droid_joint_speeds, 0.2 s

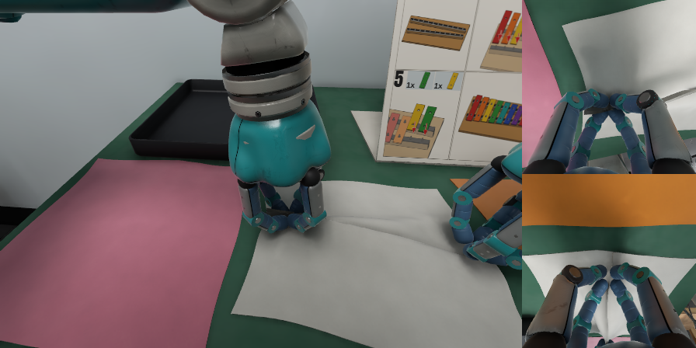R joints 47 61 -63 134 68 -80 -52, 305 -203 28, 1 16 -99, -67 74 11, 11, tips 0 -13 123, 11 0 123, 0 11 123, -11 0 123. L joints 69 23 -75 110 -111 81 49, 322 -13 33, -2 -18 -98, 66 -74 12, 6, tips 0 10 120, 10 0 120, 0 -9 120, -7 0 119. Torso joints 443. Base. Head 4 40. Camera 161 6 226, 76 5 -64, 7 -100 0

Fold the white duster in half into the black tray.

[0.03, -0.03, 0.01, -0.01, 0.02, -0.02, 0.02, 0.84, 0.000, -0.024, 0.000, 0.022, 0.000, -0.001, 0.000, 0.025, 0.000, -0.023, 0.000, -0.001, 0.04, 0.01, 0.04, 0.02, 0.05, 0.03, 0.01, 1.00, 0.000, 0.000, 0.000, 0.000, 0.000, 0.000, 0.000, 0.000, 0.000, 0.000, 0.000, 0.000, 0.000, 0.000, 0.000, 0.00, 0.00, 0.00]
